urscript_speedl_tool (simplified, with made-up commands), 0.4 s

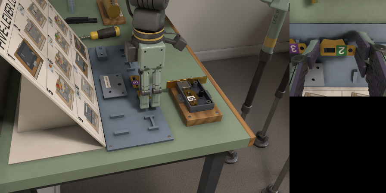R 15 428 540, 0 100 0, 24 0 -97, 55. Camera 467, 2 63 77, 100 -3 0

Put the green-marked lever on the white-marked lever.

speedl(in_tool([0.164, 0.048, -0.082, 0.00, 0.00, 0.00]), a=5)
rq_move(158)
